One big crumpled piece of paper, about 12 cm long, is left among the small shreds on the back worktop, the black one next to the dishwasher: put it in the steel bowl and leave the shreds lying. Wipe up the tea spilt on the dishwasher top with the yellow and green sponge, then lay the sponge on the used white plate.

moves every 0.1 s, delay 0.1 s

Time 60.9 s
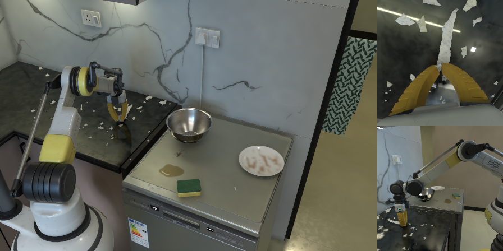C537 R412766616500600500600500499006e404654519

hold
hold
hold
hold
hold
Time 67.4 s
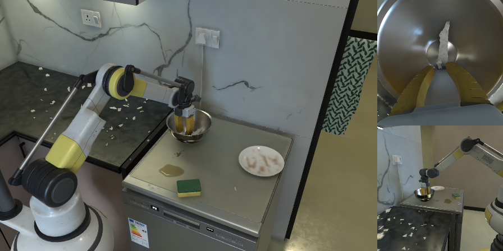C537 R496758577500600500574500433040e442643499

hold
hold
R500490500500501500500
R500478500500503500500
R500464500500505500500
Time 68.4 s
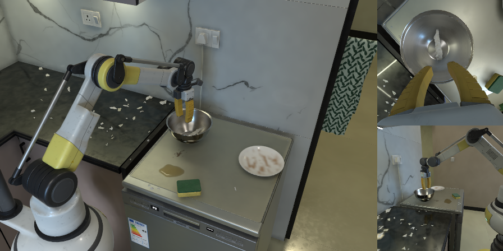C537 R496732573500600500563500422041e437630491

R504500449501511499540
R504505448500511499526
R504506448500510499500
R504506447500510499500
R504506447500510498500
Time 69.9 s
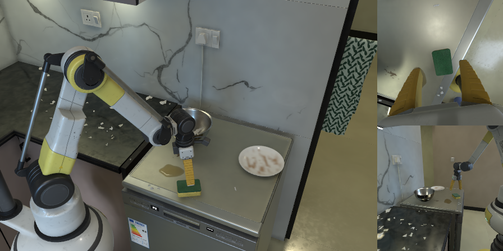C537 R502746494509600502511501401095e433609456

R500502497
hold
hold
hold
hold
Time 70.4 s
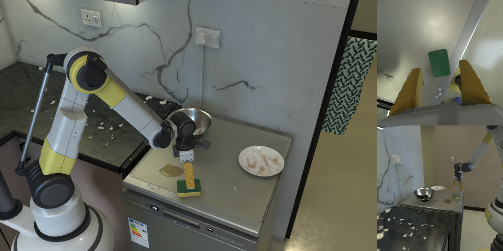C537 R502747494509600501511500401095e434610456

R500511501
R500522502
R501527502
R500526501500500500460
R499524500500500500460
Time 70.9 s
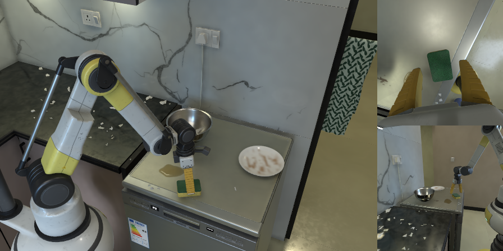C537 R502756494509600501511500401095e439614460

R500521500500500500460
R500512500
R500503499500500500460
hold
R500500500499500500490
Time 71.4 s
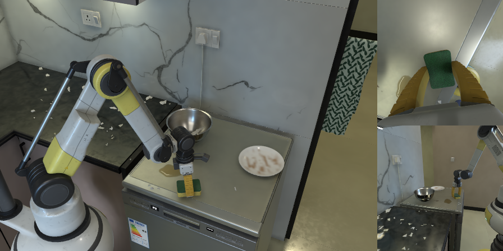C537 R502763494509600501511500401057e446619463

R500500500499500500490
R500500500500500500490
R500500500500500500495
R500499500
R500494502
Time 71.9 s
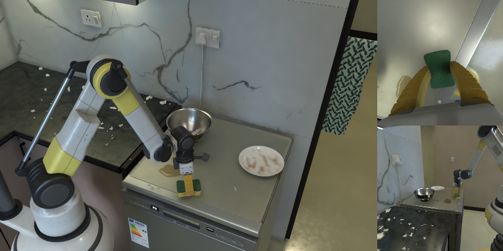C537 R502763494509600501511500401047e445619464

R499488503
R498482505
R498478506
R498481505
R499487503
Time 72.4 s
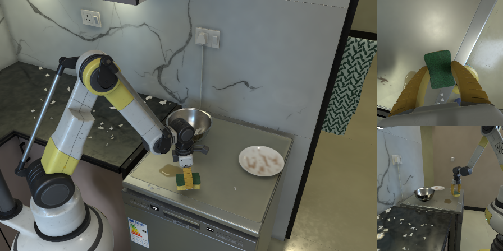C537 R501754496509600500511499401052e440614461

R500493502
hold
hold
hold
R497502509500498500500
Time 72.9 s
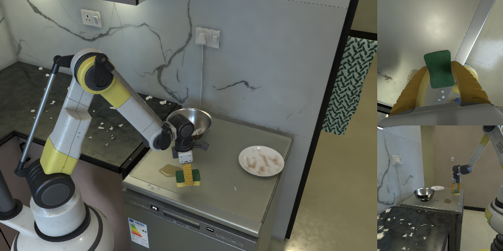C537 R501752497509600501511500401052e437612460

R493504520500496500500
R489505533500494500500
R487507540501493500500
R488511538501493500500
R491516530500495501500
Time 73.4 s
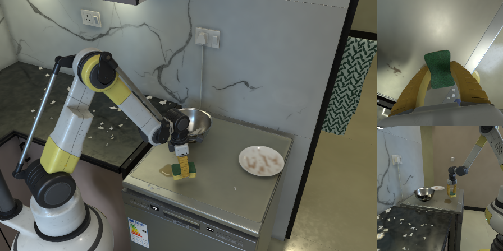C537 R496754512509600502520500402047e437614466

R494521520500497501500
R495523511
R488515502501500500500
R479505496
R474500493
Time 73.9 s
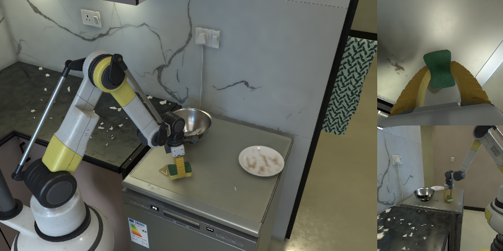C537 R491764519509600502524500403047e440621475

R475501493
R475501494
R475500497
R479500506
R486501516
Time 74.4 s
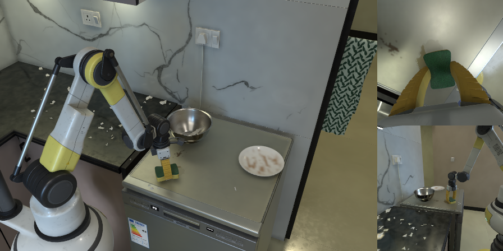C537 R477763517510600502524500403047e435618475

R492501522
R497501523
R508501519
R519501513
R524500508
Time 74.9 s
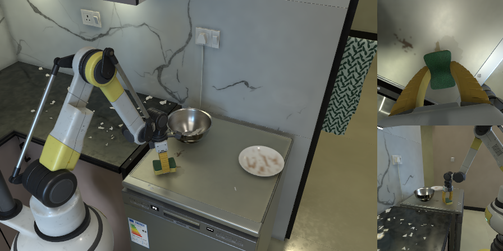C537 R476764527509600502524500403047e433619480

R526500506
R526501506
R525499506
R521486504
R518473502
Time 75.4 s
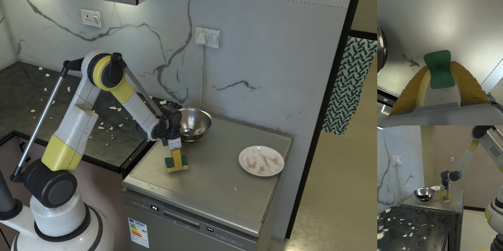C537 R490763531508600502524500403047e438623480

R526473500
R535481500
R533489500500499500500
R522493500
R511496500
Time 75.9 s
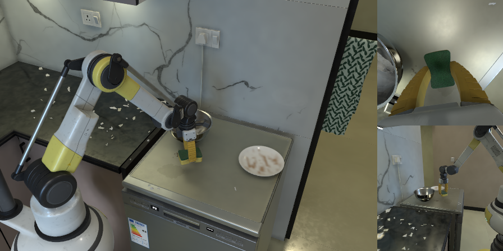C537 R504752531508600502525500403047e440620475

hold
hold
R499500500500500499500
R502500500
R511498500
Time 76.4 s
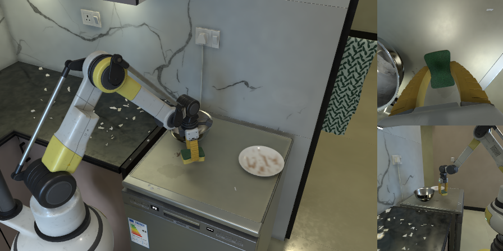C537 R506751531509600502525500403047e441621475

R524496500
R539495501
R549495501500499500500
R554495501
R555495501
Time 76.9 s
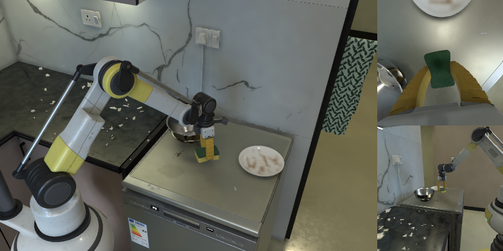C537 R524749531508600502526500403047e447625475

R557497501501499499500
R556499501
R557501501
R556503501500499499500
R557504501
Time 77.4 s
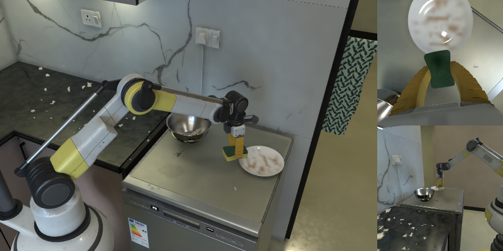C537 R555748532508600502527500404047e462641476

R552505502
R541505501501499498500
R528504501
R515502500
hold
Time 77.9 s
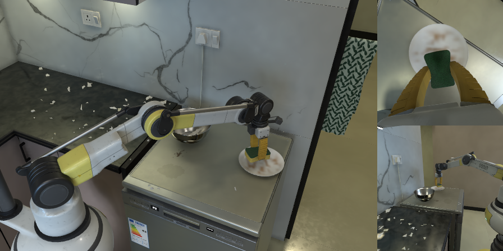C537 R577750532508600503528500404047e475666478

hold
hold
R502511501
R503522500
R503527500
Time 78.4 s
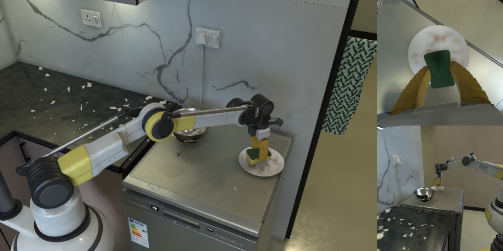C537 R577753532509600503528500404047e476668478

R503524500500500500533
R501514500
R500505500
hold
hold
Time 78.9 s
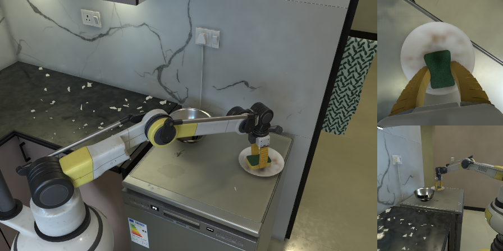C537 R578761532509600503528500404058e477675478

hold
hold
hold
hold
R499489500
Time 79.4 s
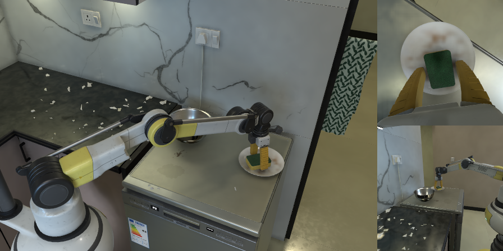C537 R578761532509600503528500404080e477675478

R497475499500500500531
R492462496
R487453493
R480451490
R477456488
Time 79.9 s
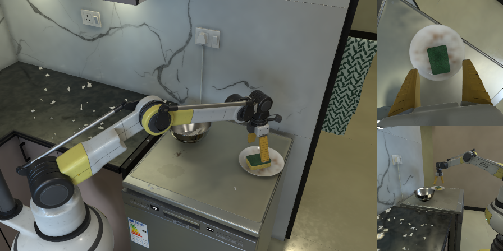C537 R574744530509600503528500404111e474661477

R481467489
R486477492
R493488496
hold
hold
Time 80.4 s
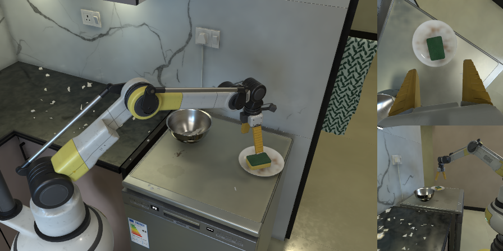C537 R566730526509600503528500404111e465642472

hold
hold
hold
R500500500
hold
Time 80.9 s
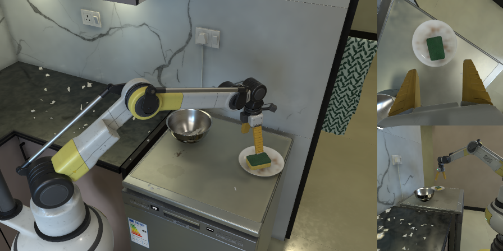C537 R566730526509600503528500404111e466642472

hold
hold
hold
hold
hold
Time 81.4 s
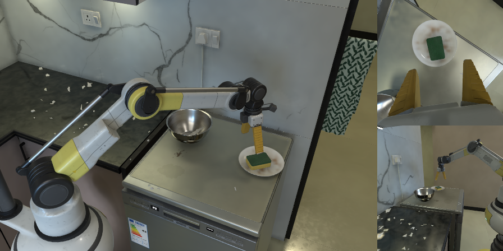C537 R566730526509600503528500404111e466642472

hold
hold
hold
hold
hold
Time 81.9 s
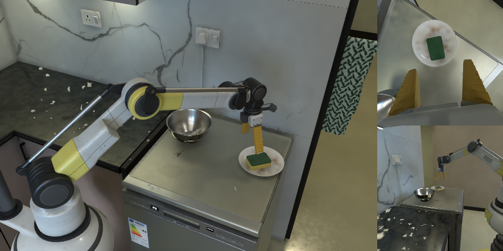C537 R566730526509600503528500404111e466642472

done
